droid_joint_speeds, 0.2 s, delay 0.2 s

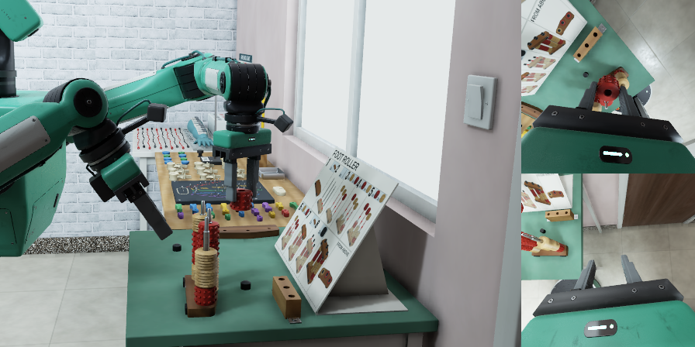R joints 133 98 -102 138 -87 85 28, 412 -399 253, 54 13 -83, 25 -97 0, 49. L joints 110 0 -93 79 110 -91 -150, 542 -132 238, 0 0 -100, -75 -67 0, 42. Torso joints 499. Camera 499 -1319 523, 6 98 -20, 100 -6 3

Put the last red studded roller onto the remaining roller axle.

[0.00, 0.00, 0.00, -0.01, 0.01, 0.00, 0.00, 0.56, 0.09, 0.07, 0.09, 0.55, 0.08, 0.09, 0.18, 0.71, -0.004]
